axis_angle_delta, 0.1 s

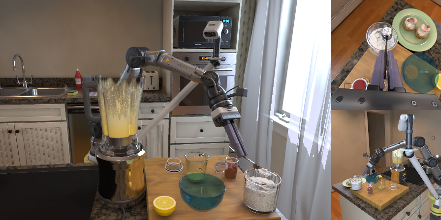R 453 439 173, 61 23 -76, 46 -88 10, 6. Camera 1061 137 464, -96 13 -25, 13 99 1

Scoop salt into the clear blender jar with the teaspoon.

position: 0.1 0.5 0.7; rotation: -0.44 0.90 0.00 10.0; gripper: 0.0
